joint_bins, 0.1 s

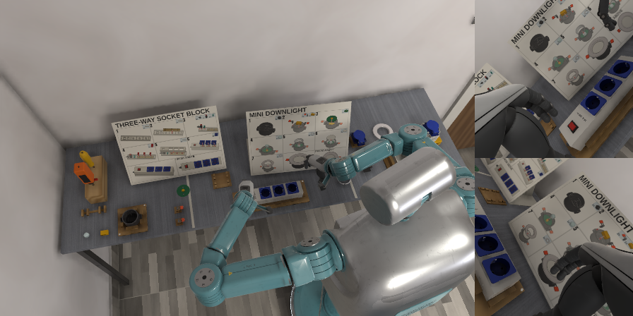R joints 73 15 -89 115 29 -93 86, 422 19 134, 1 0 -100, 99 17 1, 67, tips 15 6 124, 21 88 125, 5 88 125. L joints 43 83 -54 131 52 -49 38, 411 304 154, 1 0 -100, -94 34 -1, 66, tips 15 -6 124, 21 -87 125, 4 -88 125. Torso joints 320. Base. Camera -141 499 1498, 47 -14 -87, -36 -93 -4

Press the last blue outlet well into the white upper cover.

131 153 128 141 136 150 106 177 128 128 128 128 128 128 128 128 128 128 128 128 128 128 128 128 175 128 128 128 128 128 128 128 128 128 128 128 128 128
